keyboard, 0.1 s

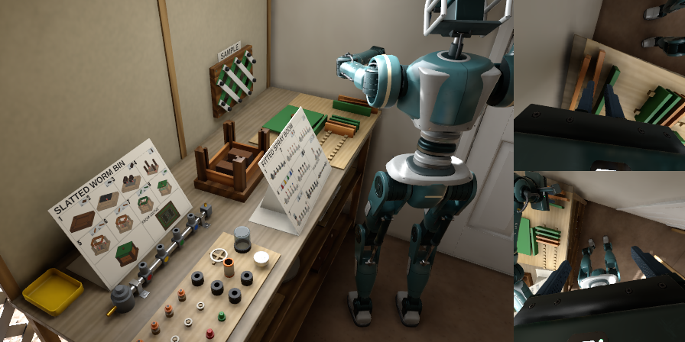R 745 503 1641, 0 100 0, 100 0 -1, 110. L 554 874 1823, 0 100 -1, -38 -1 -93, 20. Base. Camera 1835, -1 59 80, 100 1 0

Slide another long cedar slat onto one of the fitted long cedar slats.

L> d1 f5
